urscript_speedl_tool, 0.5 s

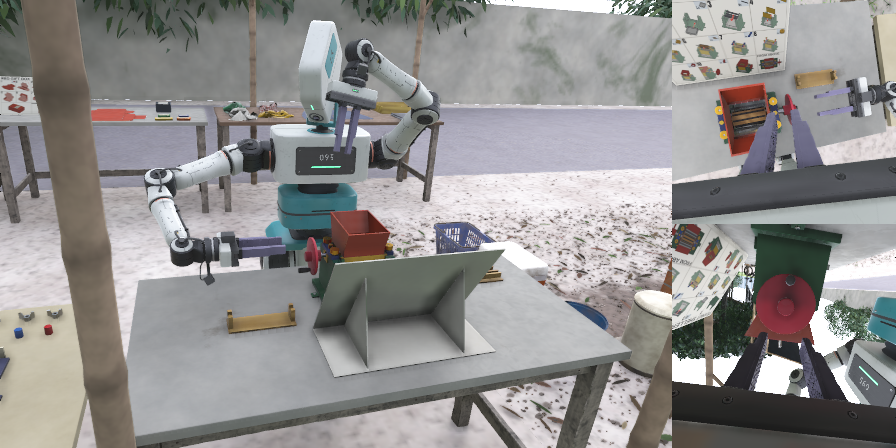R -128 572 1236, 96 1 30, -30 0 96, 46. L 34 300 1285, -12 94 -32, -95 -21 -25, 20. Base. Camera 748, 2 37 93, 100 -5 0

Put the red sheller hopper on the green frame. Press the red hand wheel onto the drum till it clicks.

halt
